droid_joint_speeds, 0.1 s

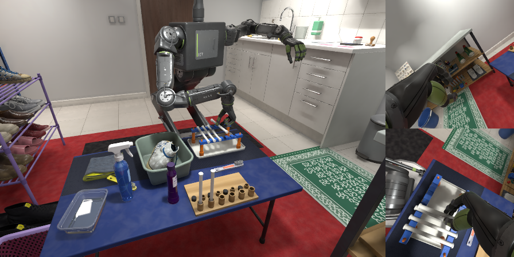R joints 33 25 -59 107 50 -96 1, 310 -79 147, -36 -40 -84, 32 80 -52, 8, tips 15 35 125, 24 56 126, 7 59 125, -10 42 57, -22 42 52. L joints 73 113 -74 121 119 -29 -28, 394 412 446, 36 -14 -92, -85 35 -39, 30, tips 15 -24 124, 21 -69 126, 4 -70 125, -13 -71 121, -27 -72 110. Torso joints 254. Base. Camera 980 -777 631, -70 54 -47, 61 79 0

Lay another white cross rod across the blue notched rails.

[-0.10, -0.07, -0.06, -0.23, -0.01, 0.17, -0.10, 1.00, 0.000, 0.000, 0.000, 0.000, 0.000, 0.000, 0.000, 0.000, 0.000, 0.000, 0.000, 0.000, 0.000, 0.000, 0.000, 0.00, 0.00, 0.00, 0.00, 0.00, 0.00, 0.00, 0.68, 0.000, 0.000, 0.000, 0.000, 0.000, 0.000, 0.000, 0.000, 0.000, 0.000, 0.000, 0.000, 0.000, 0.000, 0.000, 0.000, 0.000, 0.000, 0.00]
